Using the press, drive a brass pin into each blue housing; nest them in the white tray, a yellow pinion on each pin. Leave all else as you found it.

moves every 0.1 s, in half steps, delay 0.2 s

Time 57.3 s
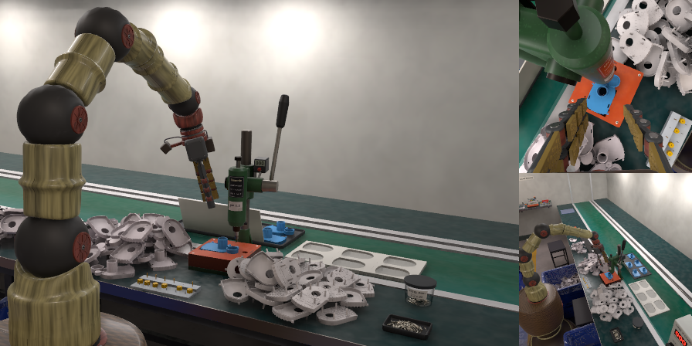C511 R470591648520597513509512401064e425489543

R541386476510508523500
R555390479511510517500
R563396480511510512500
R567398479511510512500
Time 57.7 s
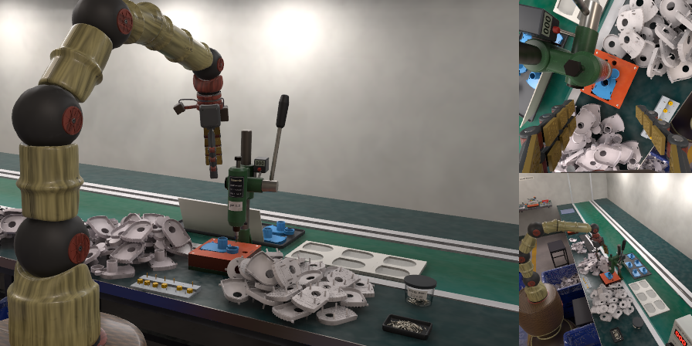C511 R476568643504598521504521402095e427485536

R569398480512512510500
R569400480511512509500
R570402482511512509500
R573404487514510509500
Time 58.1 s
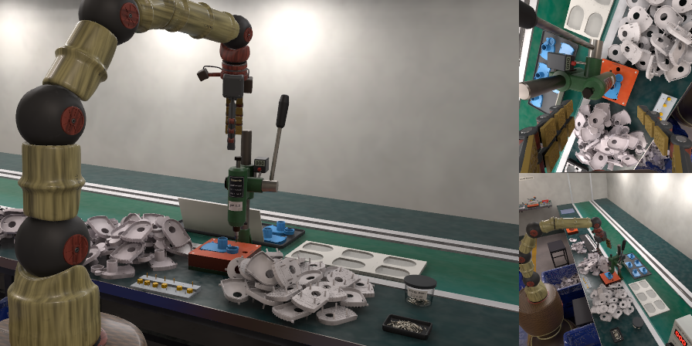C511 R491545639498595530494530405095e432483533

R579412497517508512500
R587428515523506516500
R595446535529504520500
R591470549532500520500
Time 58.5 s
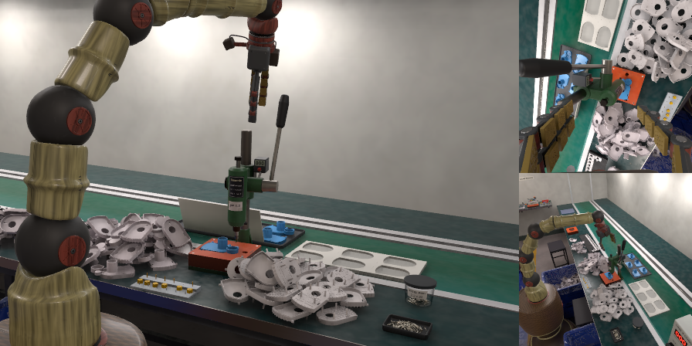C511 R506527639491591541485540409095e442485536

R580490554530496518500
R556502546524496514500
R534502534518498508500
R511498517511500503500
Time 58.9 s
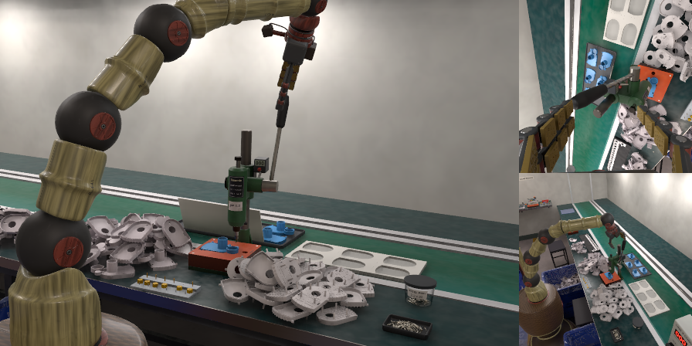C511 R523524648480580557481554418095e459494544

hold
hold
hold
R500500500
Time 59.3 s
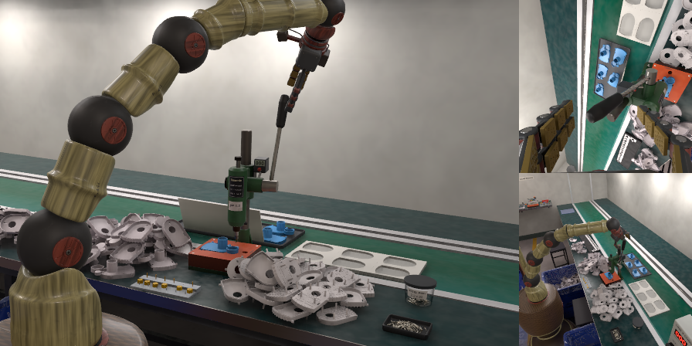C511 R525524651478577561480557421095e460495545

R495508507
R489520518
R482540533
R476556547
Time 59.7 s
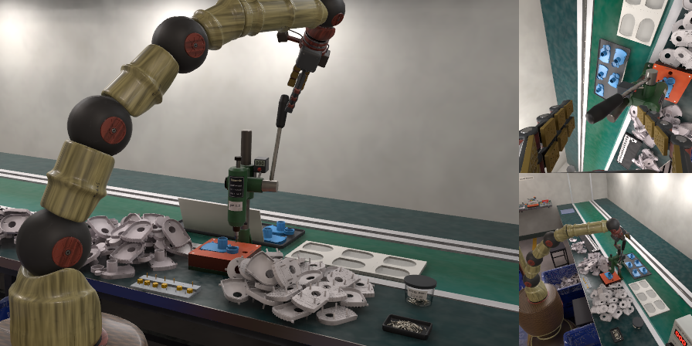C511 R525526652478577561480557421095e460496545

R472556534499500499460
R470536500
R469510455501500499460
R468496415
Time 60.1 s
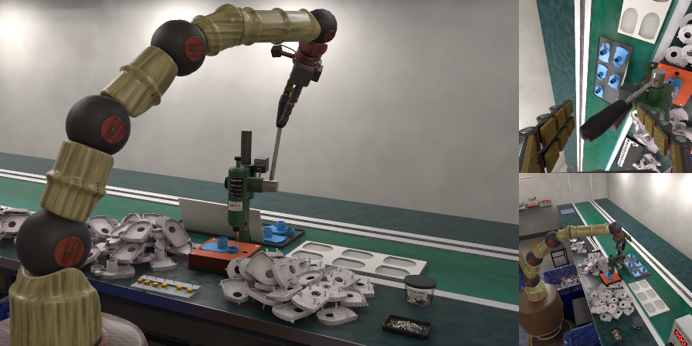C511 R521537659479577560480557420095e458496547

R469500395500500500460
R472514393497500500460
R474530401500498500460
R477538404503498500460
